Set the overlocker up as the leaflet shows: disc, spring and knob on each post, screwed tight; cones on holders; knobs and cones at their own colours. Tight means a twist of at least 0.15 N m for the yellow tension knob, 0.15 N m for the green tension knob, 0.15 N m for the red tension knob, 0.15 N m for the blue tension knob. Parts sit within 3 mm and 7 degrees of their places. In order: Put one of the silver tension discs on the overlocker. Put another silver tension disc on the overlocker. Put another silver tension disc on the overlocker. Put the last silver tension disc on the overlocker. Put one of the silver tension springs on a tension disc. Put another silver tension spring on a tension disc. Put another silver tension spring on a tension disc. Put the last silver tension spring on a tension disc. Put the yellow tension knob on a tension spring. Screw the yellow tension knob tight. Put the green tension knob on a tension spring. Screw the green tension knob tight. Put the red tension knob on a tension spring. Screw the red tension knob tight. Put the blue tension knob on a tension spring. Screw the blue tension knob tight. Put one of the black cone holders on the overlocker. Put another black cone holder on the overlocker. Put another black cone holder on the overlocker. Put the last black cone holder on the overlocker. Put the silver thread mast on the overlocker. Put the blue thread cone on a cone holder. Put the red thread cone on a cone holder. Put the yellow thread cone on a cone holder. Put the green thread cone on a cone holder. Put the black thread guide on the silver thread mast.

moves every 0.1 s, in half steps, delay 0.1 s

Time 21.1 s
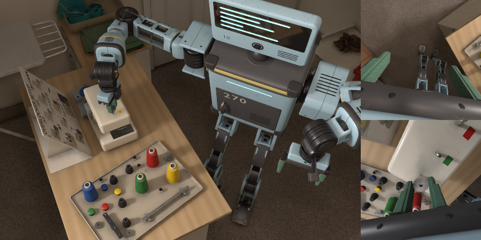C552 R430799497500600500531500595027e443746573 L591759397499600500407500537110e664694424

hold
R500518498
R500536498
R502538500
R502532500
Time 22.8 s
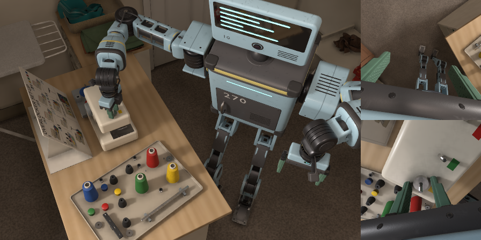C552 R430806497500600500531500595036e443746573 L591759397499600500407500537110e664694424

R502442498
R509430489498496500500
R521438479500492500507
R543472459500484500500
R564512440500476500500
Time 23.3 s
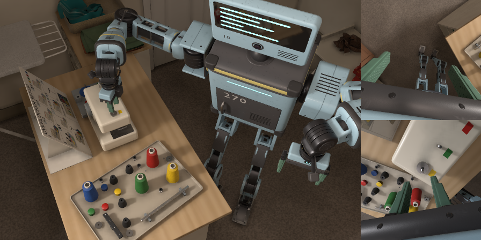C552 R433792494499600500527500596043e442746571 L591758397499600500407500537110e664694424

R580542433500472500500
R586560434502470498500
R590570440500470498500
R591576448500470500500e477526421
R593578458500470500500
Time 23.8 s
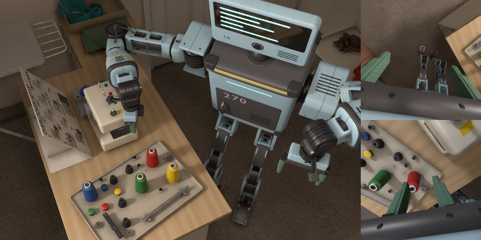C552 R455806477500600500501500600043e434751553 L591759396500600500407500537110e664694424

R594580466498470500500
R595584478498472500500
R591586488500472500500
R580590499500470498500
R567592508498472498500e511548455
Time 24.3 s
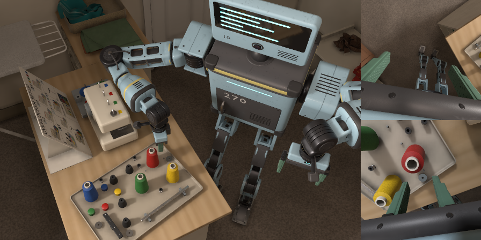C552 R480829471500600501473499596043e432762532 L591759397500600500407500537110e664694424

R543578509498478500500
R518558507500486500500
R504532504
R500512500500498500500
hold
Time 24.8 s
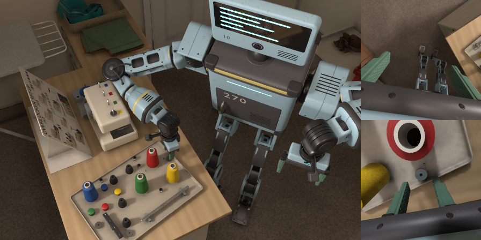C552 R488845472500600500460500592043e434771525 L591759397499600500407500537110e664694424

hold
R500518502
R498538502
R498544500
R498536498
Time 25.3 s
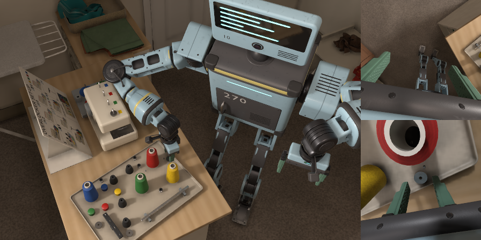C552 R488850473500600500460500591043e435773524 L591759397499600500407500537110e664694424

R500528500
R500522500
R500512500
hold
hold
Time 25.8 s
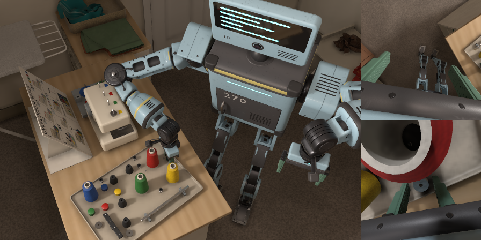C552 R488856473500600500460500591043e436776524 L591759397499600500407500537110e664694424

R500500500500500500493
hold
R500500500500500500493
R500500500500500500493
R500500500500500500493
R500500500500500500493
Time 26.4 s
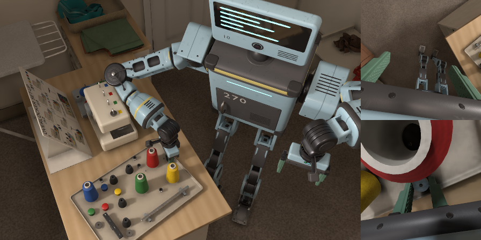C552 R488856473500600500460500591029e436776524 L591759397499600500407500537110e664694424

R500500500500500500493
hold
R500500500500500500493
R500500500500500500504
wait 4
R500472500
R498442500
R494416496
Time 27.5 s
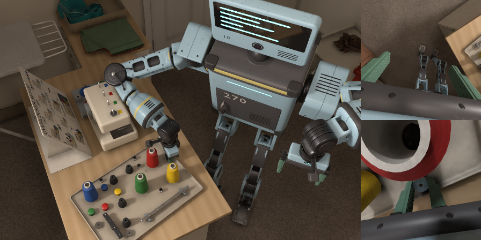C552 R488854473500600500459500591026e435776524 L591759396500600500407500537110e664694424

R487402491
R477392484500498500500e486446507
R466392478e489442509
R450398477
R434404478
